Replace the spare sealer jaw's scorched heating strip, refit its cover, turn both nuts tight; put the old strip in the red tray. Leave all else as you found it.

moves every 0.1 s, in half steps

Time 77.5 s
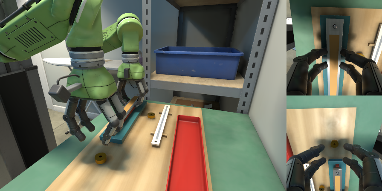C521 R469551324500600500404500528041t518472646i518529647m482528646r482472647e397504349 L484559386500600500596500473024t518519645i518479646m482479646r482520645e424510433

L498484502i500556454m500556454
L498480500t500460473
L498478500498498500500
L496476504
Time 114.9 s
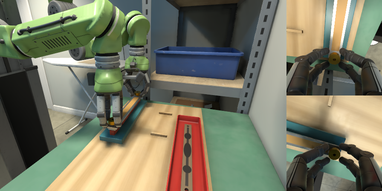C521 R473556347500600500511500401021t519481646i518519647m482519647r482482647e396501353 L489556402500600500401500511022t519519646i518481647m482482647r482518647e425516439

R498498500500466500500 L498498502500468498500
L498498502500490498500
R498500500500498500500 L498500500500498500500
hold
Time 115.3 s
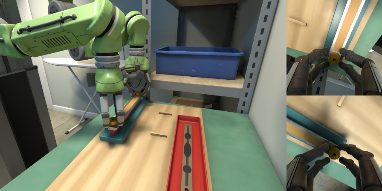C521 R473556347500600500527500404021t519481646i518519647m482519647r482482647e396500353 L489556402500600500400500496022t519519646i518481647m482482647r482518647e424517439

L498498500
hold
Rt500502500i500497500m500497500r500503500 Lt500498500i500503500m500503500r500497500
Rt500504500i500495500m500494500r500505500 Lt500495500i500505500m500505500r500494500
Rt500504500i500494500r500505500 Li500505500m500505500
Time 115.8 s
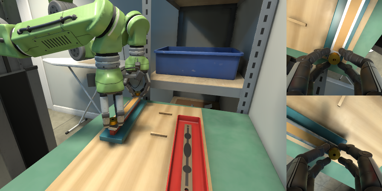C521 R473556347500600500527500404015t519484646i518516647m482515647r482485647e396500353 L489556402500600500400500496015t519516646i518484647m482485647r482515647e424517439

Rt500504500i500494500m500494500r500505500 Lt500495500i500506500m500505500r500494500
Rt500504500i500494500m500494500r500505500 Lt500495500i500506500m500505500r500494500
Rt500504500i500494500m500494500r500505500 Lt500495500i500506500m500505500r500494500
Rt500504501i500494500m500494500r500505500 Lt500495500i500506500m500505500r500494500
